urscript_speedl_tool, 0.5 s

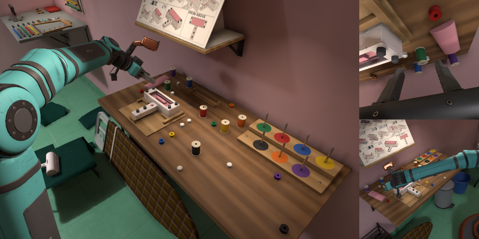R -148 497 911, 61 72 33, -48 0 88, 56. Camera 588, -2 63 78, 100 3 0

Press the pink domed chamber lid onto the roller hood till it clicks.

speedl(in_tool([-0.018, 0.097, 0.089, -0.32, 0.23, -0.38]), a=5)
rq_move(101)
